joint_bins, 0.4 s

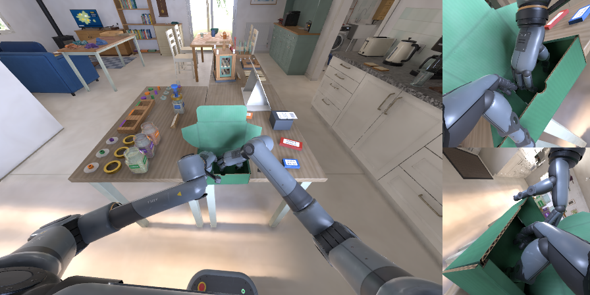R joints 28 19 -30 94 57 -73 -63, 567 -7 841, 28 7 -96, -13 99 4, 53, tips 18 13 124, 27 83 125, 6 81 124, -16 81 121. L joints 23 44 -53 122 6 -73 55, 519 88 879, 14 6 -99, -96 24 -12, 96, tips 17 15 121, 29 -106 124, 6 -105 125, -18 -110 120. Torso joints 664. Base. Head 4 45. Camera 125 4 1421, 70 5 -71, 7 -100 0

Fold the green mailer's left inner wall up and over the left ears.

128 128 128 126 128 129 127 99 127 128 129 128 126 128 128 128 128 128 128 128 117 117 125 120 116 127 145 255 129 126 128 128 128 128 128 127 127 129 131 128 128 128 128 128 128 128
